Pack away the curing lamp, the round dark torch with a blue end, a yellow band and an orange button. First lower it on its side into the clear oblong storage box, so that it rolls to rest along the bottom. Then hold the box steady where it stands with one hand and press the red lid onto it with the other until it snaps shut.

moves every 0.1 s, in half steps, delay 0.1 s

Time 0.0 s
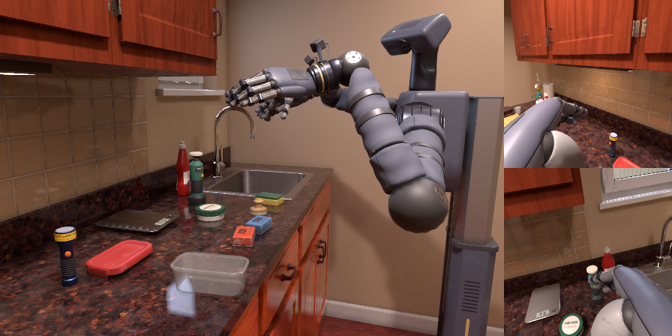C511 R515513571441568457434489574096t515488623i521606624m504606625r487607622l472604602e581499649 L499504457432566532567540562096t515512623i521394624m504394625r487393622l472396602e570544410

hold
Lm500502500
Li498500500m500519499r500511501l500502501
Li496500500m500544485r500542494l502524507
Li495500500m502554462r502563467l506554496
Lm502540457r503550448l507560468
Li498500500m502517470l505537455
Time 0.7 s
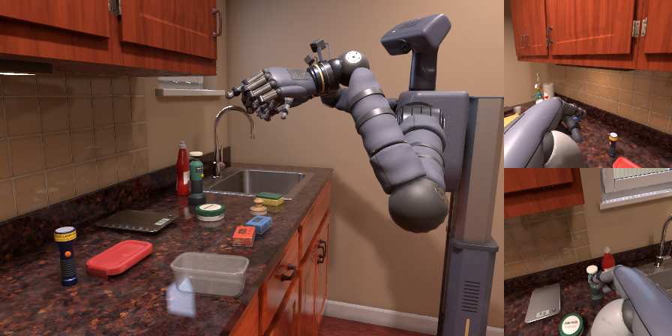C511 R515513571441568457434489574096t515488623i521606624m504606625r487607622l472604602e581499649 L499504457432566532567540562080t515512623i517394624m504440608r488439612l474425609e570544410

Ll501510465
Lm500501494l500500486
Lt500499500i500501500m500500495r500499495l500499494
L490506497502498501500t500491501i500509501
L474518494504496500500t500486501i500512501
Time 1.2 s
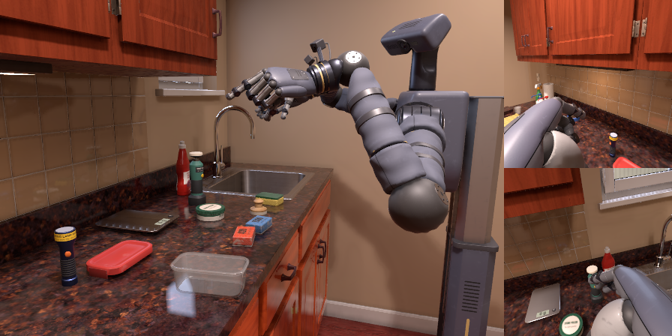C511 R515513571441568457434489574096t515488623i521606624m504606625r487607622l472604602e581499649 L498504457431565532567540562070t515511623i515396624m506457575r490460568l479461561e570544410

L452534489509494500500t500485501i500515501
L431546486511492501500t500487500i500514500
L419554484513488502500i500506500
L415556482514488503500t500489500i500509500m500500499r500500499l500500499
L417558483514488503500t500496500i500504500m500500501r499500500l501500500e497500501
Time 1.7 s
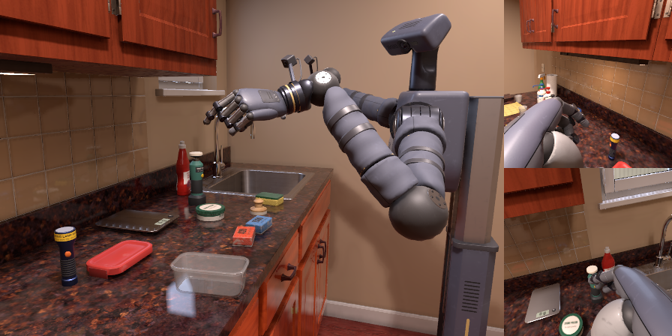C511 R515513571441568457434489574096t515488623i521606624m504606625r487607622l472604602e581499649 L481515454429562532562534571040t515491624i515415625m506457574r490460566l479461560e571548411

L418560481515488501500t500493500i500508500m501500500r500500499
L418560481515486501500t501482498i501518498m500500497r500500497l500500498
L417560483514486503500t500497500i500504500m500500499r501500500l500500499
L416562485514488503500t499506500i499493500m500500501r500500501l500500501
L419566484517486502500t499510501
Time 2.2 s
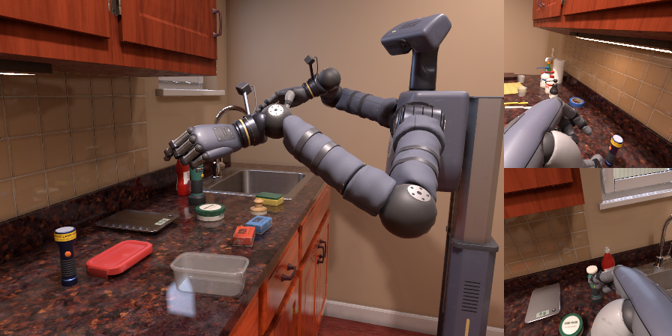C511 R515513571441568457434489574096t515488623i521606624m504606625r487607622l472604602e581499649 L458532449424557532552524582021t516479624i516429625m506457572r490460565l479461558e567548413

L421568483517486502500
L422568486516486504500
L423570489516486504500
L427572490517486502500e457538559
L428574491517486502500e457530559
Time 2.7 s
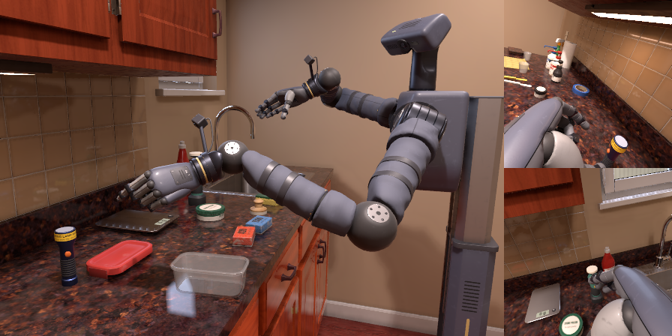C511 R515513571441568457434489574096t515488623i521606624m504606625r487607622l472604602e581499649 L436551446420551531542511590033t515486625i515420625m507457574r490460566l479461560e556559426

L428576491514486503500
L436578495513488502500
L444580501509492500500
L458568504504496500500
L473550505
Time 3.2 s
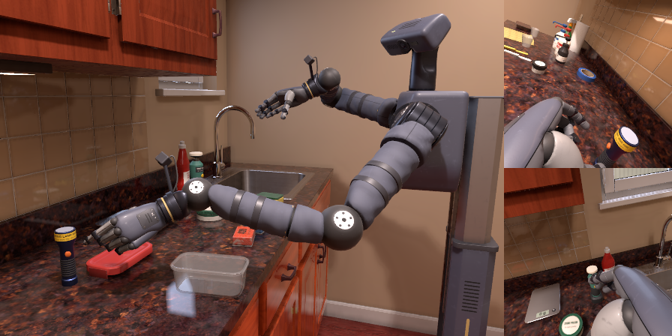C511 R515513571441568457434489574096t515488623i521606624m504606625r487607622l472604602e581499649 L418573445417548529533500594033t515486625i515420625m507457574r490460566l479461560e545566442

L487528503
L496508503
hold
hold
hold
hold
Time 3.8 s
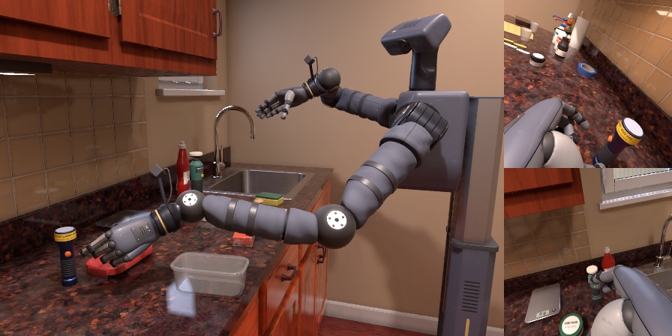C511 R515513571441568457434489574096t515488623i521606624m504606625r487607622l472604602e581499649 L415578446417547528532500595033t515486625i515420625m507457574r490460566l479461560e543567447

L488506501t500497500i500501501
L476514504t500498500i500502501
L462522508i500502500
L454526511500498500500
L454526513
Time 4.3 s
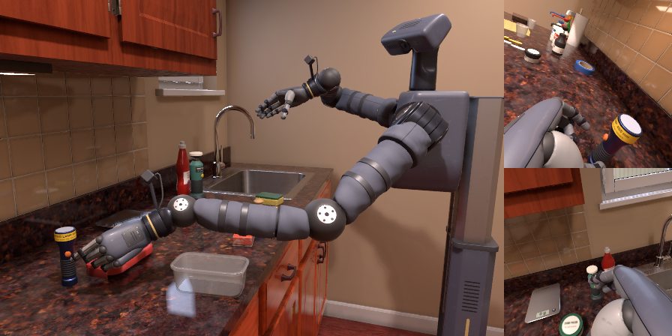C511 R515513571441568457434489574096t515488623i521606624m504606625r487607622l472604602e581499649 L409582447417547528532500595030t515485625i515422626m507457574r490460566l479461560e539565452

L458524513
L466518510
L476512508
L488506505500500500500
hold
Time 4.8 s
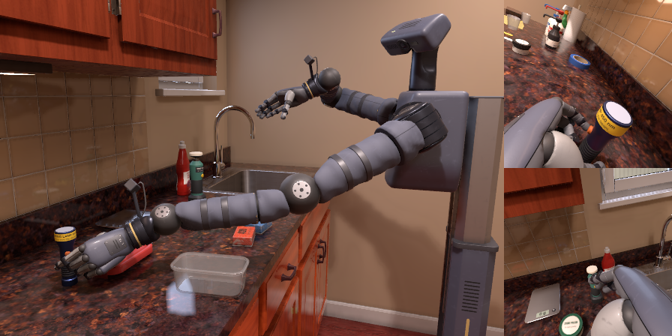C511 R515513571441568457434489574096t515488623i521606624m504606625r487607622l472604602e581499649 L399587450416547528532500595030t515485625i515422625m507457574r490460566l479461560e527554466

hold
hold
hold
L500504500t500495500i500505500
L498506499t500491500i500509500
Lt500488500i500512500
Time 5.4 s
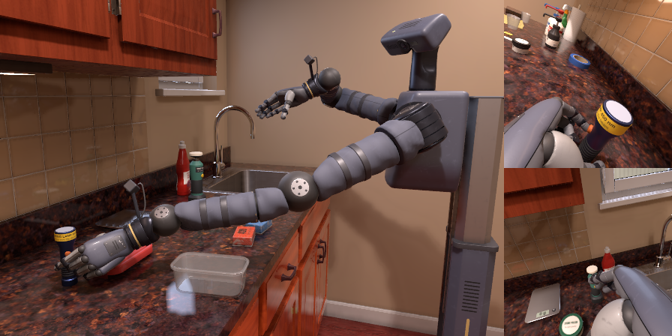C511 R515513571441568457434489574096t515488623i521606624m504606625r487607622l472604602e581499649 L399588450416547528532500595027t515482625i515424625m507457574r490460566l479461560e526553467

Lt500489500i500512500
Lt501497499i501504499
Lt502486496i503514496m500500498r500500498l500500498
Lt503474490i505525490m500500497r500500497
Lt503469488i504529488m500500497r500500497l501500497
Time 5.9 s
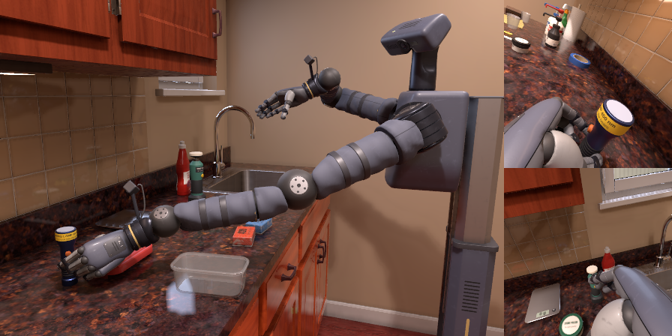C511 R515513571441568457434489574096t515488623i521606624m504606625r487607622l472604602e581499649 L399588450416547528532500595014t515474624i516433625m507457573r490460565l479461559e525551467

Li503530488m500500497r500500497
Lt505471489i499531486m500500497r500500497l501499497
Lt512473490i493530486m500500497r500500497
Lt515473489m500500497r500500497l500500498
L499502502t513469488i504529488m500500497r500499497l500500498
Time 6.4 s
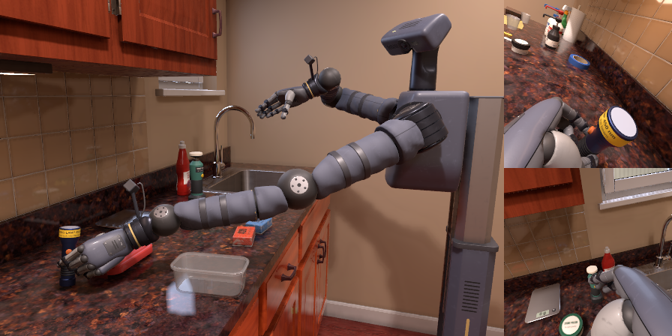C511 R515513571441568457434489574096t515488623i521606624m504606625r487607622l472604602e581499649 L399587449416547528532500595013t512473624i516434625m507456568r490460560l479460555e525551467

L497478501t507469488m500500497l500500498
L501454498t503470489i504528489m500500497r500499498l500499498
L508430497496502500500
L513418495490508502500t502469488i503529488m500499498r499499499l500499499e521516453
L519434489481514502500e526512444
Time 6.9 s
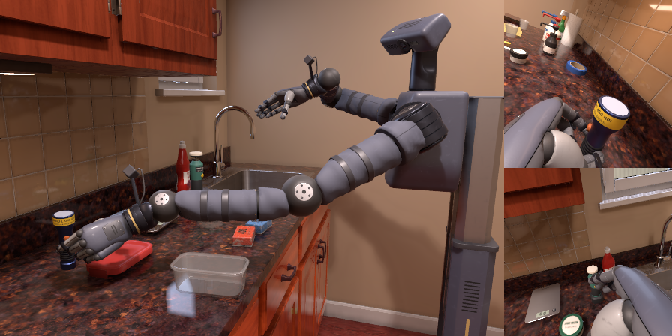C511 R515513571441568457434489574096t515488623i521606624m504606625r487607622l472604602e581499649 L400576449417548528533502594013t518473624i515434625m507456564r490459557l478459552e528554463

L525462486475518501500t502471489i504528488m500499499r500499499l500499499
L528480485470520501500
L529486486470522501500t504470489i501530487r500498499
L529490486470522501500
L530490484470522501500t506470488i501531486
